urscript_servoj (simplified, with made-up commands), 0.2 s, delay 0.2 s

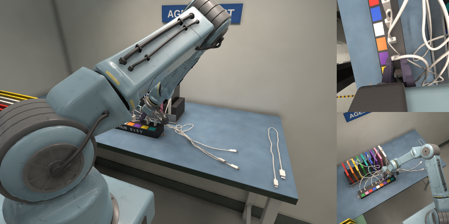R joints 25 65 43 104 -16 25 -90, 567 146 865, 0 57 -82, 100 0 1, 14. Torso joints 593. Camera -77 -248 1271, 82 34 -45, 38 -92 0
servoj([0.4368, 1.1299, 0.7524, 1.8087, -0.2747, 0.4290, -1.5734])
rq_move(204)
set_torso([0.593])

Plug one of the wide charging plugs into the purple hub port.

servoj([0.4292, 1.1465, 0.7422, 1.8005, -0.2776, 0.4196, -1.5719])
rq_move(255)
